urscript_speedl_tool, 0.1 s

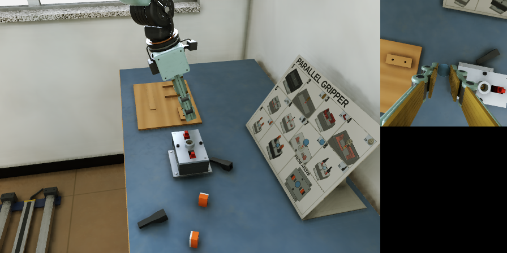R -1 587 862, 27 96 7, 25 0 -97, 27. Camera 710, 1 60 80, 100 -1 0

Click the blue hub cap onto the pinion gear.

speedl(in_tool([-0.023, 0.190, -0.141, 0.04, 0.00, -0.22]), a=5)
rq_move(255)
